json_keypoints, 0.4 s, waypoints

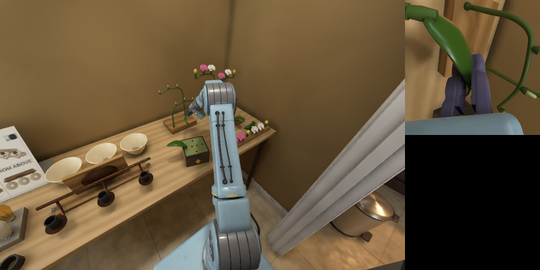R 710 -249 170, 59 35 -73, 59 43 69, 7. Camera 8 136 695, 61 -43 -66, -58 -82 0
{"arm": {"points": [639.4, -291.0, 257.3, 701.9, -254.3, 160.7, 718.0, -242.7, 179.4]}}

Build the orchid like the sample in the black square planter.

{"arm": {"points": [613.8, -312.0, 284.1, 686.8, -241.4, 219.5, 690.0, -231.7, 236.7]}}
